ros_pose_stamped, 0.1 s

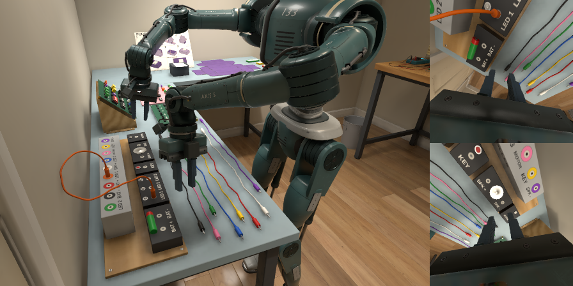R 539 -135 993, 10 -24 -97, 94 -30 17, 28. L 481 222 940, 8 25 -96, -94 -31 -16, 28. Base. Camera 609 776 1365, -31 -82 -48, -94 35 0
right_pose: {position: {x: 0.5390, y: -0.1346, z: 0.9927}, orientation: {x: 0.806, y: 0.577, z: -0.029, w: 0.126}}
right_gripper: {position: 0.0278}
left_pose: {position: {x: 0.4806, y: 0.2220, z: 0.9403}, orientation: {x: -0.807, y: 0.575, z: 0.042, w: 0.127}}
left_gripper: {position: 0.0278}
base: {forward: 0.0000, left: 0.0000, turn_left: 0.000}

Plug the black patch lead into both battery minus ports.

right_pose: {position: {x: 0.5102, y: -0.1790, z: 0.9695}, orientation: {x: 0.758, y: 0.615, z: -0.119, w: 0.181}}
left_pose: {position: {x: 0.4685, y: 0.2347, z: 0.9299}, orientation: {x: -0.759, y: 0.612, z: 0.130, w: 0.183}}
base: {forward: 0.0001, left: 0.0000, turn_left: 0.000}
